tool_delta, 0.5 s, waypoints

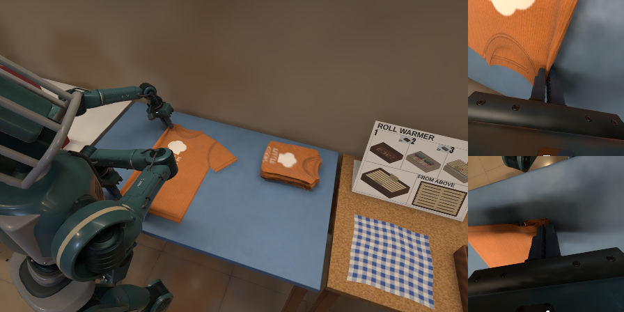R -407 984 697, 27 96 -9, -91 29 30, 3. L -267 982 1108, 35 94 0, -89 33 30, 5. Base. Camera 1808, 3 73 68, 100 -4 0

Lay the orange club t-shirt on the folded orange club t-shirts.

R500501499498499500525 L500501499499499500523 B500500500
